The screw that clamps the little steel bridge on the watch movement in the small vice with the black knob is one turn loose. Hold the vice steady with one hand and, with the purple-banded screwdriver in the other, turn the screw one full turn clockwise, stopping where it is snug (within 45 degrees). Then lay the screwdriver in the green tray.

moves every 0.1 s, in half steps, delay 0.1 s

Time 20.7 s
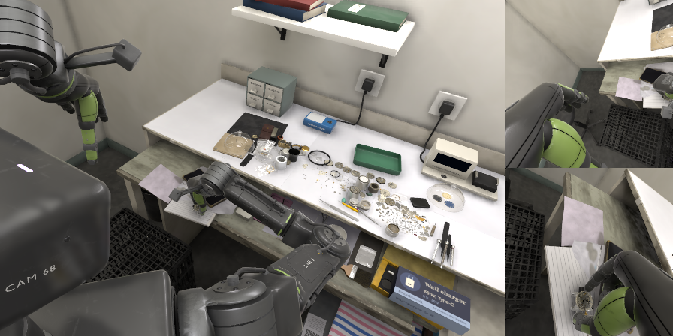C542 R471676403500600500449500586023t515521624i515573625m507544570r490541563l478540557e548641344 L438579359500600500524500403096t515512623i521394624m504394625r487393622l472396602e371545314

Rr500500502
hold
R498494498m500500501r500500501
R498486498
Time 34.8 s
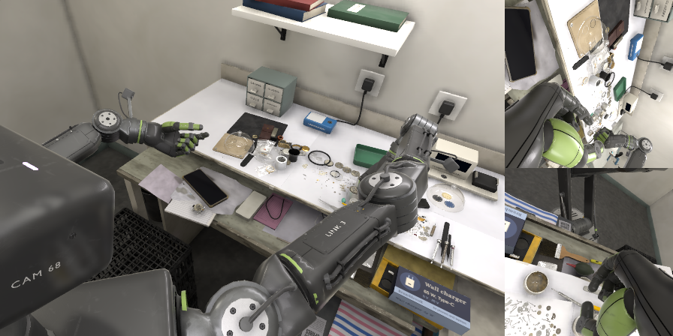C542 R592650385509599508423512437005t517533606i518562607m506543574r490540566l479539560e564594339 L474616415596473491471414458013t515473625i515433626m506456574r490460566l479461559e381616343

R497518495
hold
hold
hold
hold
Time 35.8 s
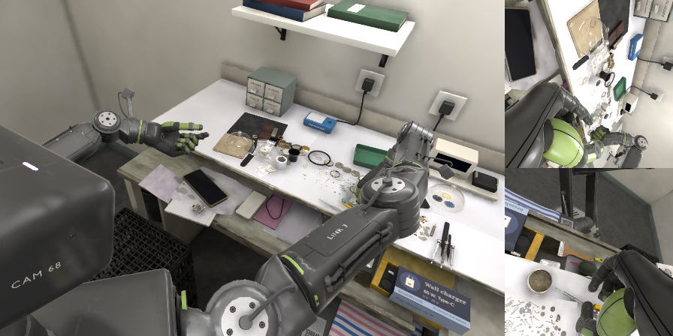C542 R592654385509599508423512437005t517533606i518562607m506543574r490540566l479539560e565596338 L474616415596473491471414458013t515473625i515433626m506456574r490460566l479461559e381616343

R496510501500498500500
R495522505500496500500e485524519
R496526503e489526515
R497522496
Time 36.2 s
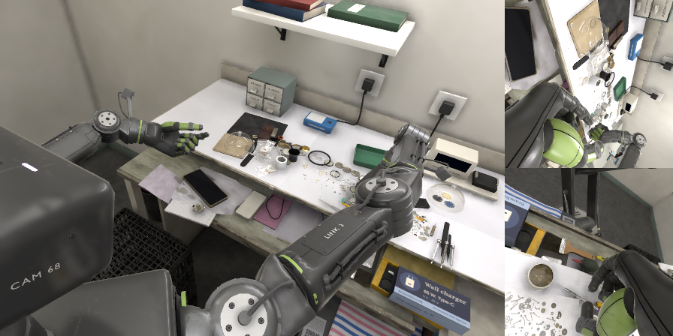C542 R592658386509599508425512435005t517533606i518562607m506543574r490540566l479539560e564599340 L474616415596473491471414458013t515473625i515433626m506456574r490460566l479461559e381616343

R497514495
R497510495
R495506497
R495506497
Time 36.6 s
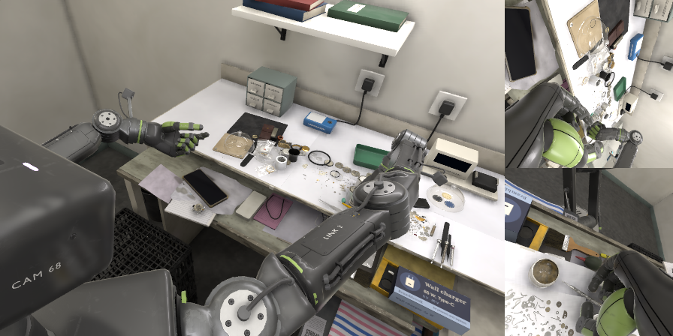C542 R592661386509599508425512436005t517533606i518562607m506543574r490540566l479539560e564600340 L474616415596473491471414458013t515473625i515433626m506456574r490460566l479461559e381616343

hold
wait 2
R497500496i499500501
R497502496
R497502496
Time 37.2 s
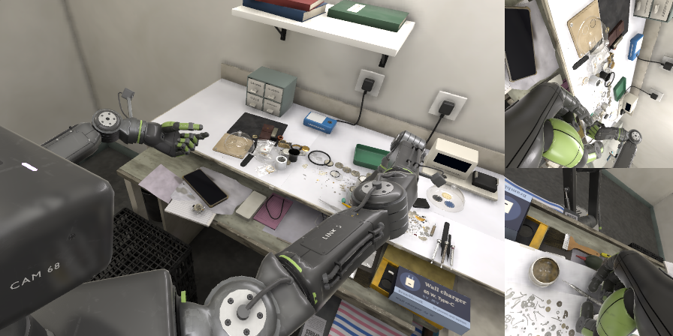C542 R592662386509599508425512435005t517533606i518562607m506543574r490540566l479539560e563601341 L474616415596473491471414458013t515473625i515433626m506456574r490460566l479461559e381616343

hold
Ri499501502
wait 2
Ri499501502
R499500496t500505501i500496502
Ri500496501
Rt500504500i500495500
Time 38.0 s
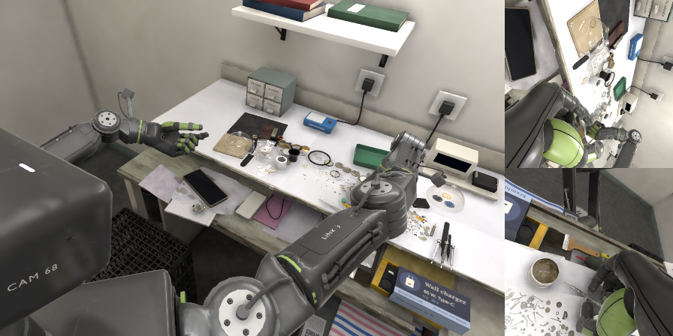C542 R592662386509599508425512435003t517534606i518560608m506543574r490540566l479539560e563601341 L474616415596473491471414458013t515473625i515433626m506456574r490460566l479461559e381616343

Ri501495500
Ri500495500
Rt500501500i500496500
Rt500502500i500497500
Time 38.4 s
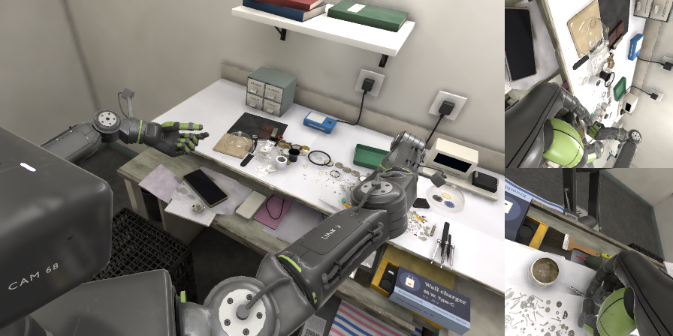C542 R592662386509599508425512435000t517538606i519554607m506543574r490540566l479539560e563601341 L474616415596473491471414458013t515473625i515433626m506456574r490460566l479461559e381616343

Rt500500499i500500501
Rt501502498i501498499m500500498r500500498l500500498
Rm500500497r500500497
Rt500503499i500497499m500500497r500500497l501500497
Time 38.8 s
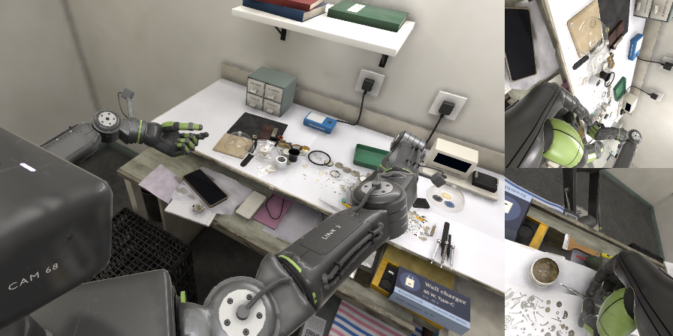C542 R592662386509599508425512435000t517538606i519553608m506543574r490540566l479539560e563601341 L474616415596473491471414458013t515473625i515433626m506456574r490460566l479461559e381616343

Rt500503499m500500497r500500497
Rm500500497r500500497l501501497
Rm500500497r500500497
Rm500500497r500501498l500501498
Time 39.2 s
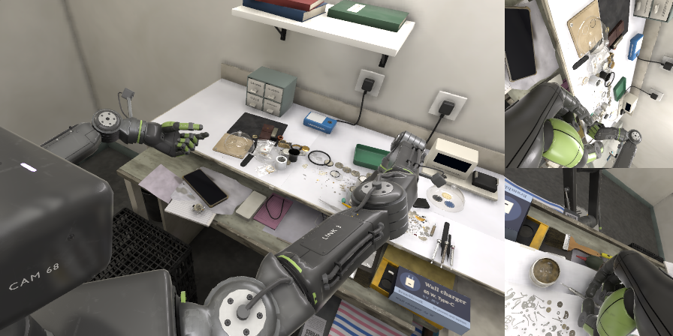C542 R592662386509599508425512435000t517538606i519553607m506543569r490540561l479540556e563601341 L474616415596473491471414458013t515473625i515433626m506456574r490460566l479461559e381616343

R497498496
R497494496
R497488496
R497480496
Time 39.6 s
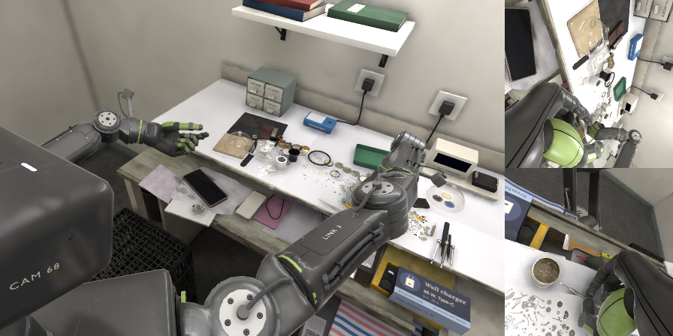C542 R592662386509599508425512435000t517538606i519553608m506543567r490541560l479540554e563601341 L474616415596473491471414458013t515473625i515433626m506456574r490460566l479461559e381616343

R497476495
R497474495
R497474495
R497482495
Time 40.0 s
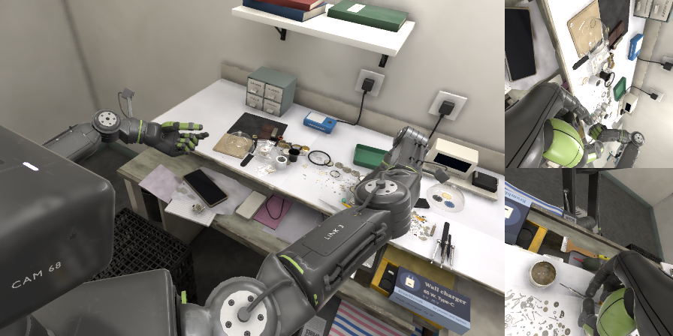C542 R592658386509599508425512435000t517538606i519553608m506543567r490541560l479540554e564599340 L474616415596473491471414458013t515473625i515433626m506456574r490460566l479461559e381616343

hold
hold
hold
R493468497
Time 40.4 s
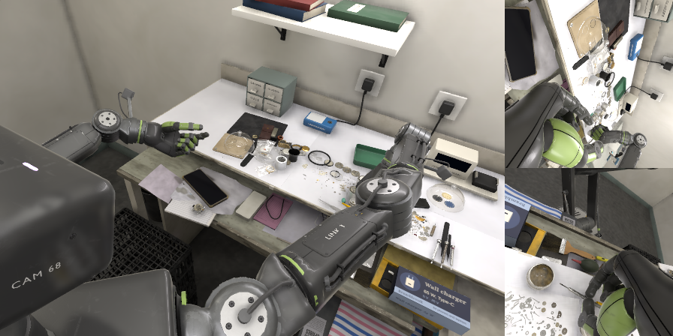C542 R592656386509599508425512435000t517538606i519553608m506543567r490541560l479540554e564598340 L474616415596473491471414458013t515473625i515433626m506456574r490460566l479461559e381616343

R489442498500502500500
R480438500502508500500
R468448502502516500500
R454460505502526502500
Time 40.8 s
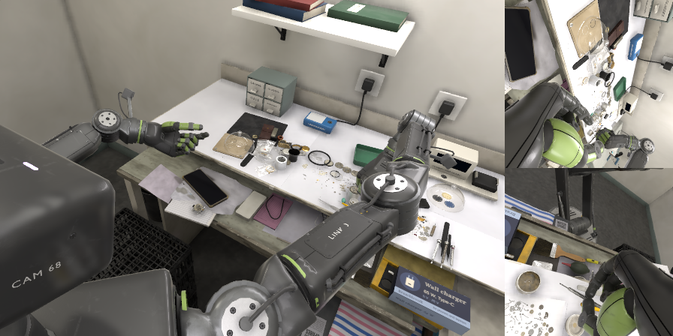C542 R589646387510599509422513439000t517538606i519553608m506543567r490541560l479540554e564594338 L474616415596473490471414458013t515473625i515433626m506456574r490460566l479461559e381616343

R445468511502532502500
R440472514505536503500
R436474515505536503500
R434474515505536503500
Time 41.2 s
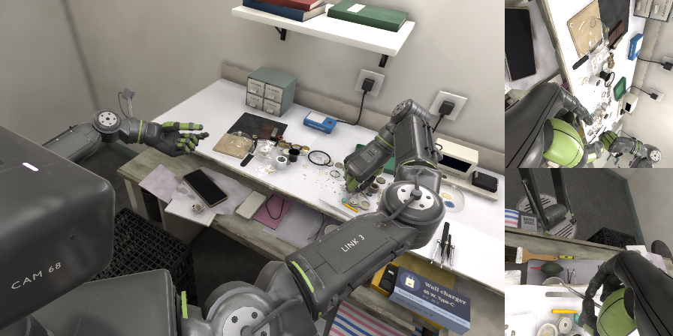C542 R578639390510599509409513460000t517538606i519553608m506543567r490541560l479540554e569592331 L474616415596473490471414458013t515473625i515433626m506456574r490460566l479461559e381616343

R434474515507538503500
R436476515506538501500
R436476515504538501500
R436476517506538501500
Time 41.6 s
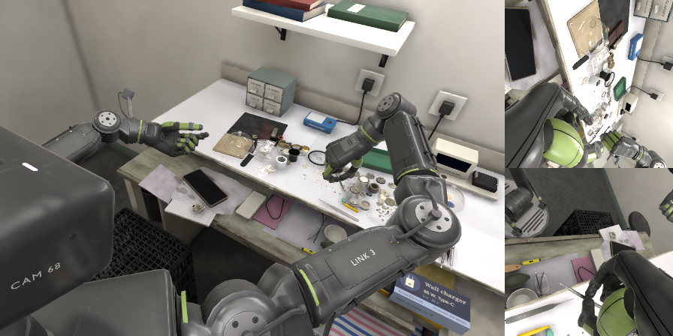C542 R562634395512599510401513491000t517538606i519553608m506543567r490541560l479540554e573595324 L474616415596473490471414458013t515473625i515433626m506456574r490460566l479461559e381616343

R434476517506538501500
R434476517506538501500
R434476515506538499500
R436476515506538499500
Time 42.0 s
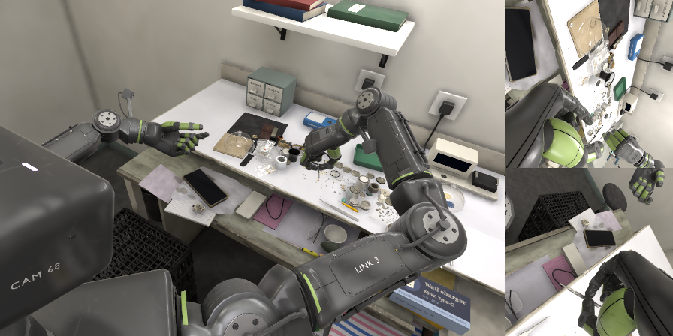C542 R548629400516598511403514519000t517538606i519553608m506543567r490541560l479540554e574596322 L474616415596473491471414458013t515473625i515433626m506456574r490460566l479461559e381616343

R436476517506538499500
R436476517506538499500e494482509
R434474517505538497500e490472512
R434476517505538497500
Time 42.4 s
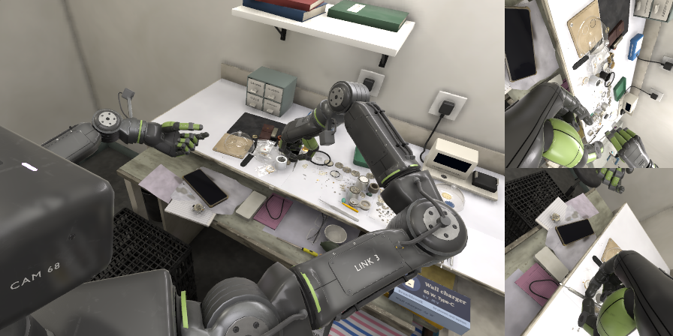C542 R536625404519598510411513543000t517538606i519553608m506543567r490541560l479540554e573594323 L474616415596473490471414458013t515473625i515433626m506456574r490460566l479461559e381616343

R434476517505538497500
R434476517505538497500
R434476517505538497500
R432476518505540495500
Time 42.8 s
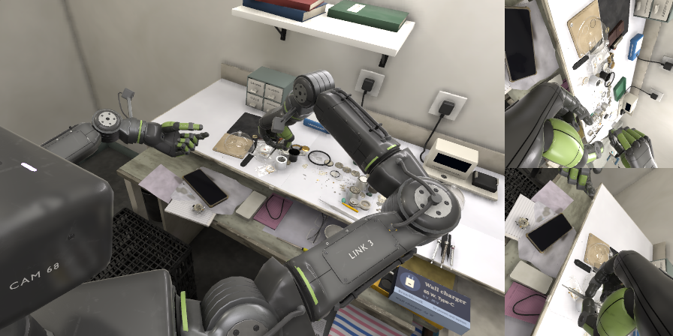C542 R522620409525597507427513567000t517538606i519553608m506543567r490541560l479540554e570587328 L474616415596473491471414458013t515473625i515433626m506456574r490460566l479461559e381616343

R434476519503540495500
R434476519503538495500
R434476519505538495500e442444538
R434476517505538495500e434442538
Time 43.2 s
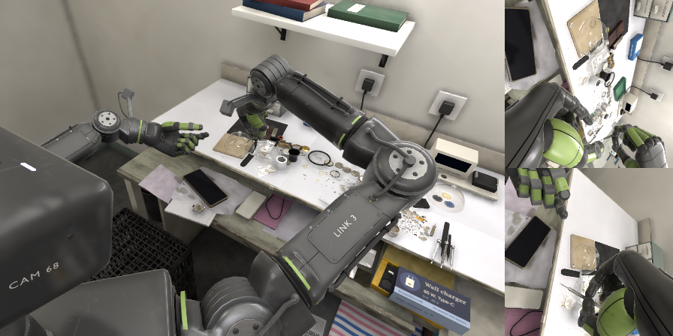C542 R508616413529596502449514585000t517538606i519553608m506543567r490541560l479540554e561576336 L474616415596473491471414458013t515473625i515433626m506456574r490460566l479461559e381616343

R434474517503538495500
R436476517503538495500
R438478516503534495500t500502499i501497498m500501499r499501499l500500499
R459484510501522496500
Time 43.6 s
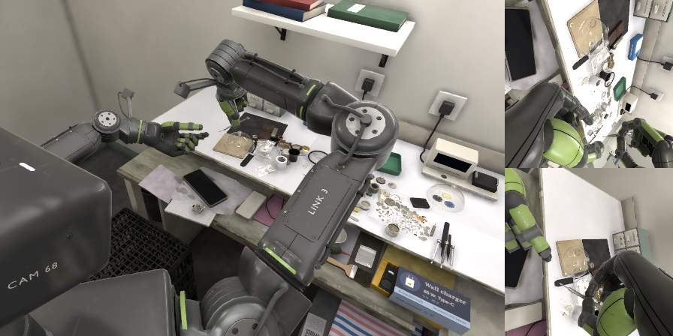C542 R495611418532595496475513596000t517538606i519553608m506543567r490541560l479540554e545565345 L474616415596473490471414458013t515473625i515433626m506456574r490460566l479461559e381616343

hold
hold
hold
hold
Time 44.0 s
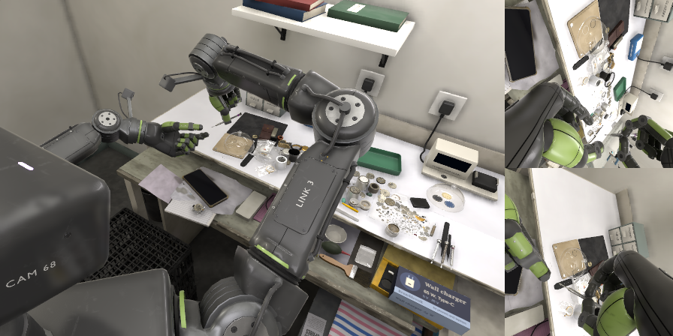C542 R492610419533594493482513597000t517538606i520553608m506544566r490542559l478540553e539562348 L474616415596473490472414458013t515473625i515433626m506456574r490460566l479461559e381616343

hold
hold
R498498500 L495496497
L495496497
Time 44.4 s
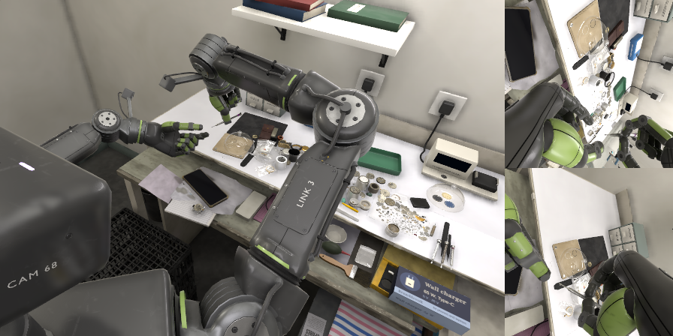C542 R492610419533594494482513597000t517538606i520553608m506544566r490542559l478540553e539562348 L474616415596473491471414458013t515473625i515433626m506456574r490460566l479461559e381616343

hold
hold
L510494498t500495499i500504499e511490502
L520490500500500498500t501487497i501512497m500500498r500500498l500500499e522486506
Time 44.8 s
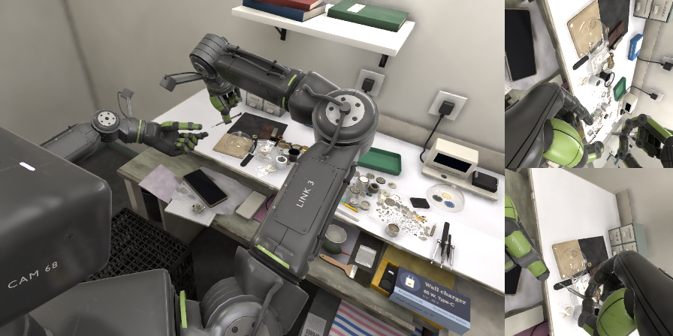C542 R492610419533594494482513597000t517538606i520553608m506544566r490542559l478540553e538562348 L474616415596473491471414458013t515473625i515434626m506456574r490460566l479461559e381616343

R499496496 L525488501t500495499i500505499m499500500r500500499l501500500e526482507
L521490502t501489497i502510497m500500498r500500498l500500498e524482505
L518488500t500501500i500499500m500500501r500500501l500500501e521488502
L516488501t501494498i501506498m500500498r500500498l500500499
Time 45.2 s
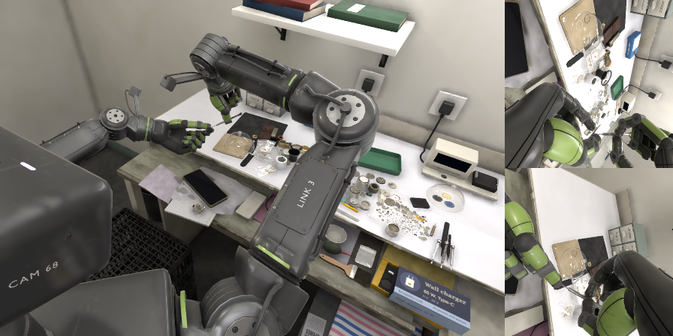C542 R492610419533594494482513597000t517538606i520553608m506544566r490542559l478540553e539562348 L479614416596472491471414458000t516461622i517445623m506456573r490460565l479461558e385612344

L516490501t500504502i499496502m500500501r500500501l500500501
L515490501t500498500i500502500m500500499r500500499l500500499
L510492498t499508502i499493502m500500502r500500502l500500501
L502494498
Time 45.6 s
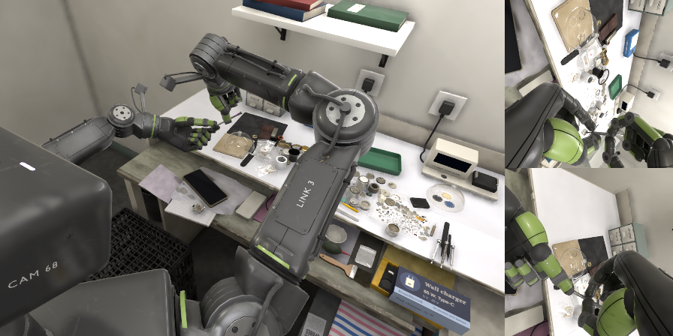C542 R492610419533594494482513597000t517538606i520552608m506544566r490542559l478540553e539562348 L483612417596472490471414458000t516463623i516443624m506456573r490460565l478461559e390610344

hold
hold
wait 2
L501498496
R499498496
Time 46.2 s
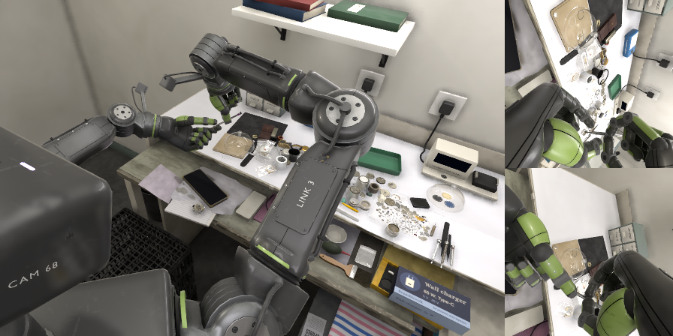C542 R492610419533594494482513597000t517538606i520552608m506544566r490542559l478540553e538562348 L483612417596472491471414458007t515469624i516438625m506456574r490460566l478461559e390610344

hold
hold
R500496498
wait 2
L499496496
Lt500496500i500503500
hold
